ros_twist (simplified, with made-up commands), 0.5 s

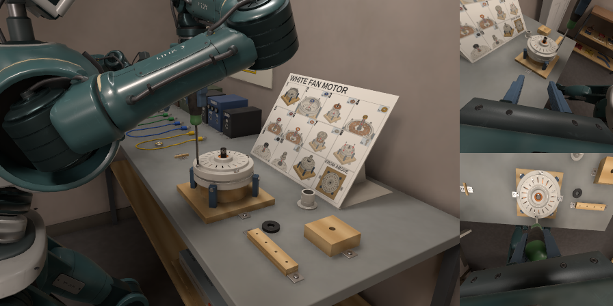R 343 -13 265, 1 0 -100, 31 -95 0, 29. L 325 230 194, 33 -77 -55, -92 -40 1, 48. Base. Camera 50 -731 436, 44 82 -36, 88 -47 0

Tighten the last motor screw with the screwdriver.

right_twist: {linear: {x: 0.000, y: -0.007, z: 0.000}, angular: {x: 0.01, y: 0.00, z: -2.20}}
right_gripper: {position: 0.001}
left_twist: {linear: {x: 0.000, y: 0.000, z: 0.000}, angular: {x: 0.00, y: 0.00, z: 0.00}}
left_gripper: {position: 0.048}
cmd_vel: {linear: {x: 0.000, y: 0.000}, angular: {z: 0.000}}
